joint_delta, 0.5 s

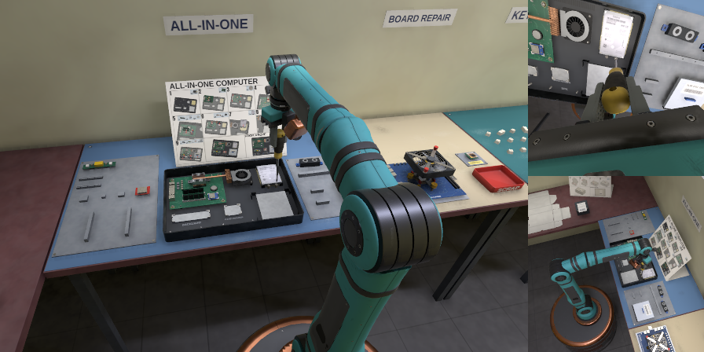R joints -10 -8 102 0 86 157, 563 85 192, 0 0 -100, 54 -84 0, 31. Camera -293 213 786, 75 -8 -65, -7 -100 3

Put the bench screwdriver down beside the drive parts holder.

R547546419463525295497
